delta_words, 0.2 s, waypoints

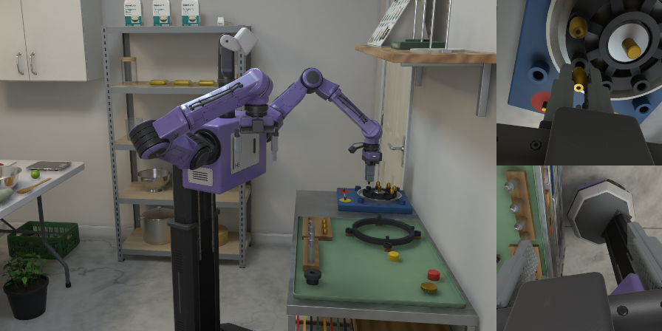R 23 346 1432, 0 100 0, -100 0 -9, 94. L 523 604 2092, 0 100 -1, 6 -1 -100, 15. Base. Camera 705, 0 25 97, 100 0 0

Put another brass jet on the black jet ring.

R down 1 near 1 tipaway 0 L down 12 close 15 B500500499
